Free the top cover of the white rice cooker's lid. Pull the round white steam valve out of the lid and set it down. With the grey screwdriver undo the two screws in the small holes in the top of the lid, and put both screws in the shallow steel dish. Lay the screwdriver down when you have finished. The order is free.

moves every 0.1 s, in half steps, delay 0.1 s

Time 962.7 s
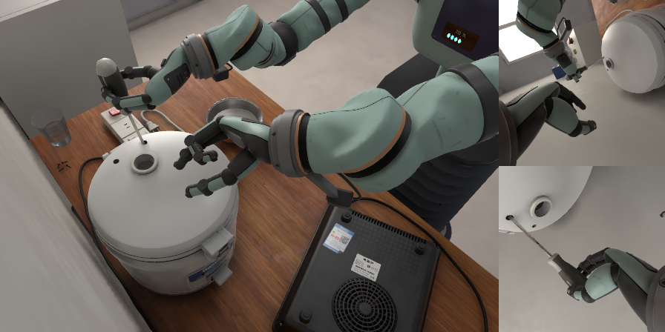C553 R450596359406512532469512406023t514520604i520557605m505556605e516627428 L483588312419547464541500409015t513480604i513441605m505463562e595554329

R498496481507576503500
R498494486507562503500t502516496i500494499m500492497
R499494493505542503500
hold
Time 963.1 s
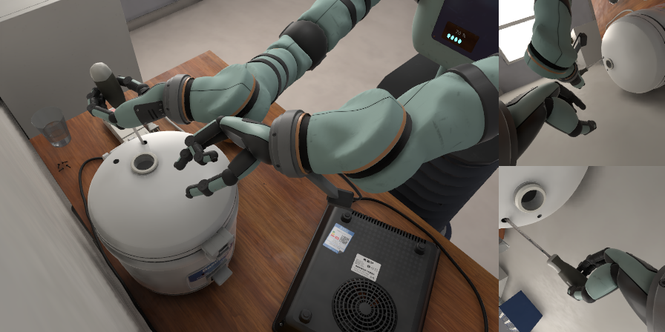C553 R449596356436507576425516436023t513521604i520557605m506556605e526609402 L483588312419547464541500409015t513480604i513441605m505463562e595554329

R504500502500502500500
R501506503
R501504503
hold
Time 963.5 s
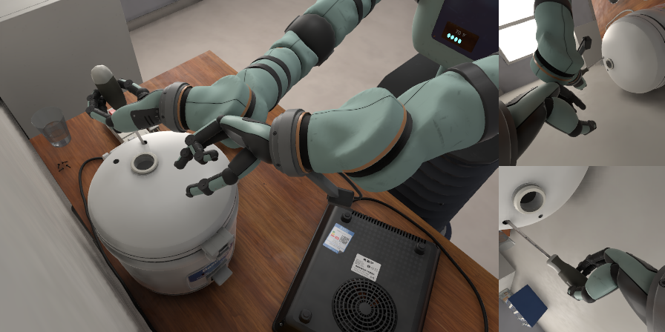C553 R449597356439507579423516439023t513520604i521557605m506556605e528604398 L483588312419547464541500409015t513480604i513441605m505463562e595553329

hold
hold
R505500507499500502500
R508500511496496503500
